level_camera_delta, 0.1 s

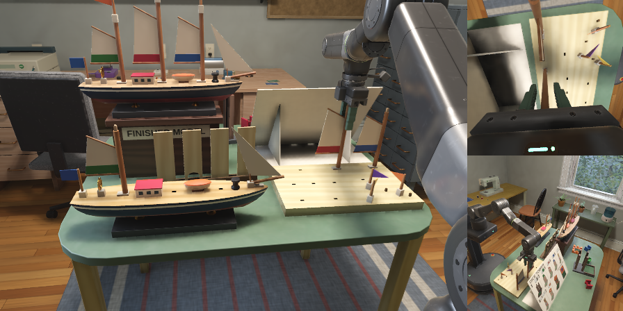R 347 342 930, 0 100 0, 10 0 -99, 34. Base. Camera 524, 1 44 90, 100 -2 0

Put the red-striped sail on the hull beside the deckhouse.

R500500500500500500466 B500500500
